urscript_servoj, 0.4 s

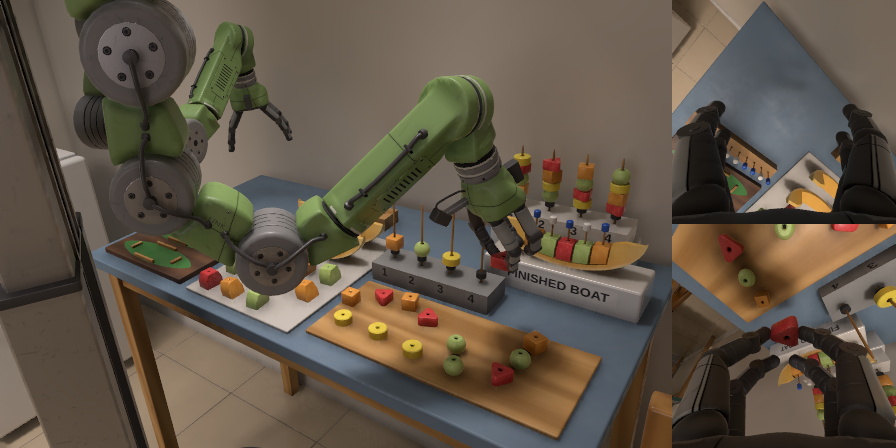R joints 16 -6 43 93 133 138 28, 535 -306 164, 39 -3 -92, 6 100 -1, 26, tips 19 -21 146, 18 22 146, -18 13 144, -18 -13 144. L joints 45 -24 73 79 115 155 -129, 362 478 175, 15 14 -98, 94 -31 10, 126, tips 18 74 147, 18 -74 147, -18 -74 147, -18 74 147. Torso joints 718. Base. Camera 37 -910 583, 31 85 -43, 92 -38 -8
servoj([0.2796, -0.1003, 0.7533, 1.6243, 2.3167, 2.4001, 0.4818]) # right
rq_move(202) # right
set_thumb([0.019, -0.021, 0.146]) # right
set_index([0.018, 0.022, 0.146]) # right
set_middle([-0.018, 0.013, 0.144]) # right
set_ring([-0.018, -0.013, 0.144]) # right
servoj([0.7882, -0.4247, 1.2698, 1.3747, 2.0011, 2.6976, -2.2428]) # left
rq_move(0) # left
set_thumb([0.018, 0.074, 0.147]) # left
set_index([0.018, -0.074, 0.147]) # left
set_middle([-0.018, -0.074, 0.147]) # left
set_ring([-0.018, 0.074, 0.147]) # left
set_torso([0.718])
set_base([0.000, 0.000, 0.0000])

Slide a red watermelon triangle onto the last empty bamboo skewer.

servoj([0.2134, -0.0676, 0.8554, 1.5256, 2.3224, 2.5194, 0.2170]) # right
rq_move(232) # right
set_thumb([0.019, -0.015, 0.144]) # right
set_index([0.019, 0.014, 0.144]) # right
set_ring([-0.018, -0.014, 0.145]) # right
